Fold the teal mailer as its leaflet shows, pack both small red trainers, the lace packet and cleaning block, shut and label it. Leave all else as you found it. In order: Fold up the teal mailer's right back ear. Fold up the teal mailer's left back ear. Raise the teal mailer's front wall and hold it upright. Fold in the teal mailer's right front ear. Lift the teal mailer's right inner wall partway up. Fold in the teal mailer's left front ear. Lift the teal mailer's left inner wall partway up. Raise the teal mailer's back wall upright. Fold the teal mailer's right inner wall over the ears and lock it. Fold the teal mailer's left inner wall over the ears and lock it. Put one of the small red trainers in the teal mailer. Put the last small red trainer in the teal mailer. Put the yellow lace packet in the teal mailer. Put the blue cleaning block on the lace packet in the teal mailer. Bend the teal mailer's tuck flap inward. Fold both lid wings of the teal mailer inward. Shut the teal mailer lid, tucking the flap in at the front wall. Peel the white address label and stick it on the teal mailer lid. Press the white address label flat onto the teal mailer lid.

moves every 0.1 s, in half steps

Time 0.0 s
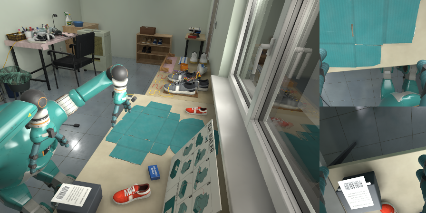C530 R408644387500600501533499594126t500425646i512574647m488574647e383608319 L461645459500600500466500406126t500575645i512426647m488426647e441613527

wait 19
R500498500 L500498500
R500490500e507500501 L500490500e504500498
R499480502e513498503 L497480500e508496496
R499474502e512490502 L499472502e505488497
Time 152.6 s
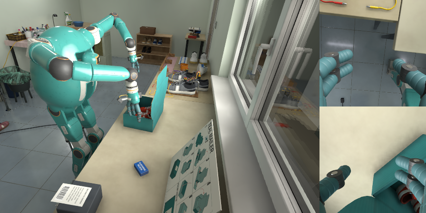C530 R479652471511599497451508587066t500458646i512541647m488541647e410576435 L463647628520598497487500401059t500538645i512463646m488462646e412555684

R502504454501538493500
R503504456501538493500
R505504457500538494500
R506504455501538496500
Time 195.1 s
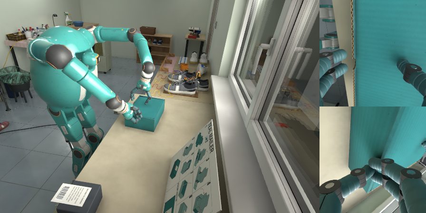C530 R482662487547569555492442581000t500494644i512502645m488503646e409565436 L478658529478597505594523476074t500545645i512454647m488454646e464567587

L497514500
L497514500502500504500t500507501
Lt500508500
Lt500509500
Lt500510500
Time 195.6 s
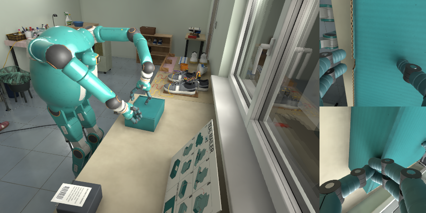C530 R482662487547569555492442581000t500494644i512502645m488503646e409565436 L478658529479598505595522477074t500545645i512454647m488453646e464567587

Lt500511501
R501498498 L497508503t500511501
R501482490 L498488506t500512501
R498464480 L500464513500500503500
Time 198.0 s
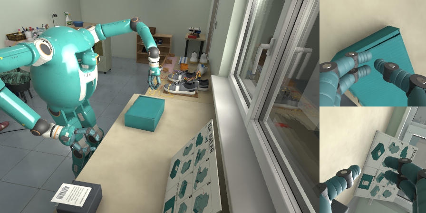C530 R438657420595533502530411535034t500473645i512525647m488525647e345572415 L502644551507599493571490430003t500510643i512491645m488490645e465554615

R453510434515534489500
R452510433515534489500 Lt500503501
R451512435516534490500
R452510436516534490500
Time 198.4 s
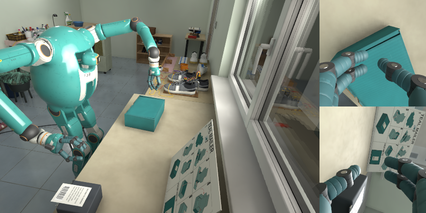C530 R426659403594525479529405515034t500473645i512525647m488525647e342574415 L502644551507599493571490430014t500516645i512485646m488485646e465554615

R453510434513536490500
R455510433513536490500
R456510431515534489500
R457512430515534489500
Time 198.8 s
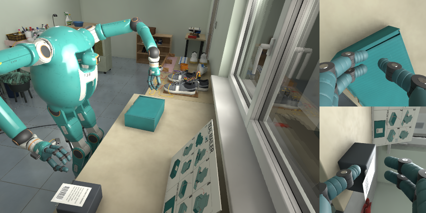C530 R416661388588521458523403498034t500473645i512525647m488525647e341576415 L502644551507599493571490430014t500516645i512485646m488485646e465554615

R468514423512530492500
R482516416508524494500e513520498
R493512434507514495500
R499506470
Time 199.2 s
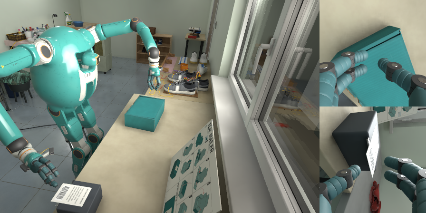C530 R412664373583521447517402489034t500473645i512525647m488525647e343580415 L502644551507599493571490430014t500516645i512485646m488485646e465554615

R500500494500502500500
hold
Ri500499500m500499500
R510510488t500501500
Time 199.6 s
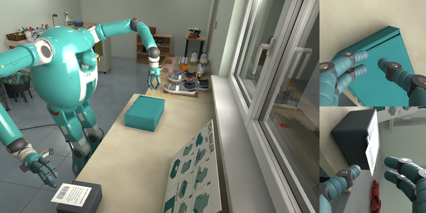C530 R412664373582521447517402489034t500473645i512524647m488524647e343580415 L502644551507599493571490430014t500516645i512485646m488485646e465554615

R527522468500502500500t500505499i500496499m500496499
R537520463t500504500i500497500m500497500
R536508470t500503499i500497499m500497499
R526500482t500507498i500494498m500494498
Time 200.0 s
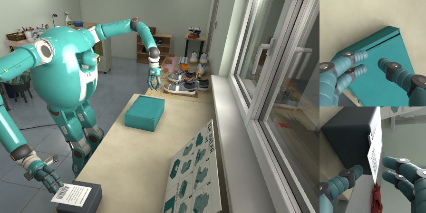C530 R420667366582520446517402489026t500478645i512521646m488521646e346586415 L502644551507599493571490430014t500516645i512485646m488485646e465554615

Rt500502500i500499500m500498500
Rt500505499i500496499m500496499
R500500500t500499501i500501501m500501501
Rt500503500i500497500m500497500
Rt500502501i500498501m500498501
Ri500497501m500497501
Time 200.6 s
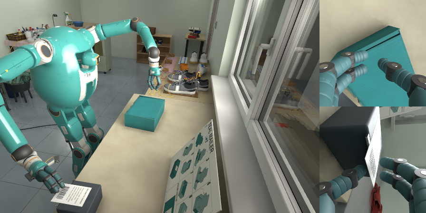C530 R420667366582521446517402489018t500483644i512517646m488517646e346586415 L502644551507599493571490430014t500516645i512485646m488485646e465554615

Rt500503501i500497501m500497501
Rt500503500i500496500m500496500
Rt500504500i500495500m500495500
Rt500504500i500495500m500495500
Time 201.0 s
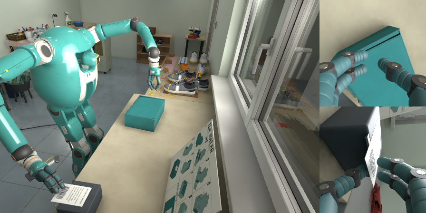C530 R420667366582521446517402489010t500486645i512513646m488513647e346586415 L502644551507599493571490430014t500516645i512485646m488485646e465554615

Rt500504500i500495500m500495500
Rt500504501i500495500m500495500
Rt500504500i500495500m500495500
Rt500504500i500495500m500495500
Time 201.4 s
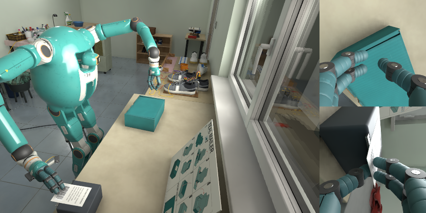C530 R420667366582521446517402489000t500491646i512508647m488508647e346586415 L502644551507599493571490430014t500516645i512485646m488485646e465554615

Rt500503499i500498499m500497499
Rt500508496i500495497m500494497
Rt500512494i500492496m500491495
Rt500513494i500491496m500490495
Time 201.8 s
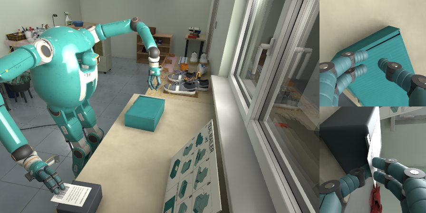C530 R420667366582521446517402489000t500492645i512506646m488507647e347586414 L502644551507599493571490430014t500516645i512485646m488485646e465554615

hold
hold
R497496500m500490495
R494488500
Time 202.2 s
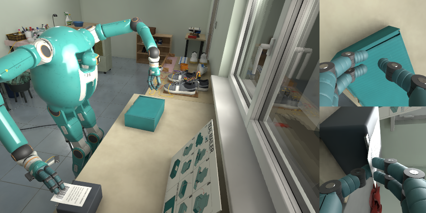C530 R420666366582521446517402489000t500493645i512506646m488506646e346586414 L502644551507599493571490430014t500516645i512485646m488485646e465554615

R490480502
R487472502m500490496
R493460502t500510495i500491496
R499450507
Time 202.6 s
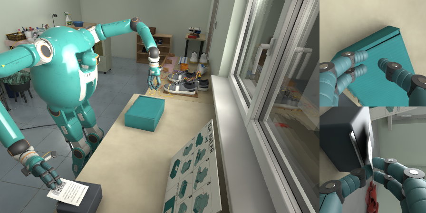C530 R418659366582521446517402489000t500493645i512506646m488506646e344580415 L502644551507599493571490430014t500516645i512485646m488485646e465554615

R514448536 L502500501
R528452569
R536464588500500503500
R540476595499500507500
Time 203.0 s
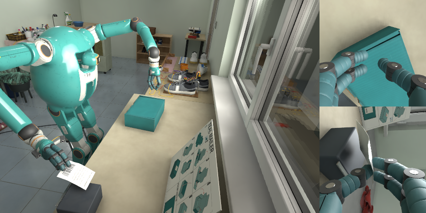C530 R423651378581521446518402488000t500493645i512506646m488506646e342571415 L502644551507599493571490430014t500516645i512485646m488485646e465554615

R541484597499500507500
R541484597499500507500
R541486597499500507500
R541486597499500507500
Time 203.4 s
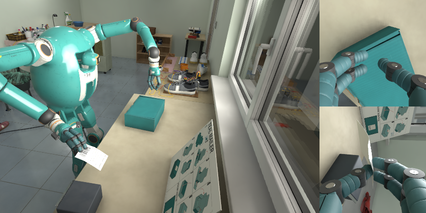C530 R432648399579526445524403489000t500493645i512506646m488506646e344571415 L502644551507599493571490430014t500516645i512485646m488485646e465554615

R541488597501502508500e536524494
R542488596499502507500
R542488596499500507500
R537488592499500507500
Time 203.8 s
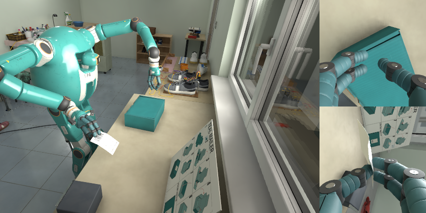C530 R442645423577531444530405488000t500493645i512506646m488506646e353578414 L502644551507599493571490430014t500516645i512485646m488485646e465554615

R525492563
R514496533500500503500
R507498516
R507498516
